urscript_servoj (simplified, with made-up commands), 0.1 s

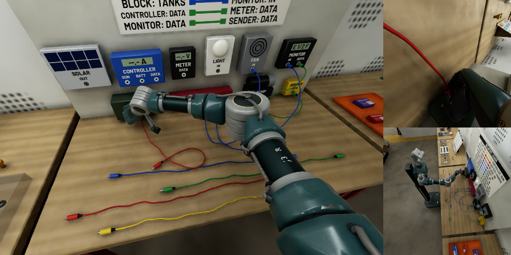R joints 84 10 -97 65 64 -44 -49, 724 82 32, 74 -25 -62, -3 91 -41, 3, tips 18 34 106, 18 58 108, 7 46 62, -10 43 56, -22 42 51. Torso joints 657. Base. Head -12 45. Camera 133 -18 521, 69 -15 -71, -21 -98 0
servoj([1.4683, 0.1811, -1.6872, 1.1425, 1.1169, -0.7613, -0.8602])
rq_move(246)
set_thumb([0.018, 0.034, 0.106])
set_index([0.018, 0.058, 0.108])
set_middle([0.007, 0.046, 0.062])
set_ring([-0.010, 0.043, 0.056])
set_little([-0.022, 0.042, 0.051])
set_torso([0.657])
set_base([0.000, 0.000, 0.0000])
set_head([-0.2098, 0.7841])

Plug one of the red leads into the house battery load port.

servoj([1.4650, 0.1695, -1.6813, 1.1050, 1.1349, -0.7529, -0.8930])
rq_move(254)
set_thumb([0.018, 0.049, 0.098])
set_index([0.021, 0.043, 0.099])
set_middle([0.007, 0.046, 0.063])
set_ring([-0.010, 0.043, 0.055])
set_little([-0.021, 0.042, 0.051])
